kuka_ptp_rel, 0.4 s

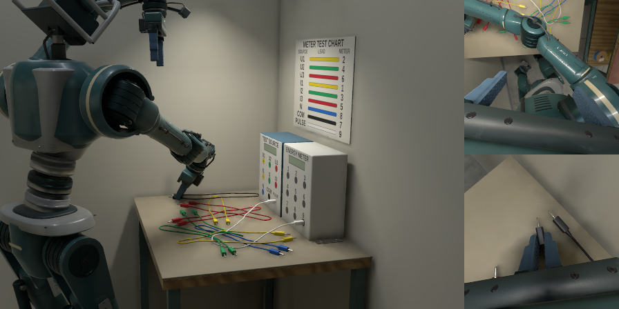R joints 59 -5 -60 35 76 -71 -87, 545 77 17, -11 50 -86, 91 39 12, 11. L joints 143 -4 -88 76 -33 92 -144, 256 -132 507, -8 -12 -99, -76 -63 14, 110. Torso joints 481. Base. Camera -771 -1243 520, 76 62 -19, 63 -77 1

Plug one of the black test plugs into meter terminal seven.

R: PTP_REL {A1 -0.15, A2 11.68, A3 -0.48, A4 21.53, A5 0.86, A6 -4.99, A7 13.26}
R: GRIP(0.0)
L: PTP_REL {A1 0.06, A2 -0.06, A3 0.03, A4 0.03, A5 0.02, A6 -0.04, A7 0.08}
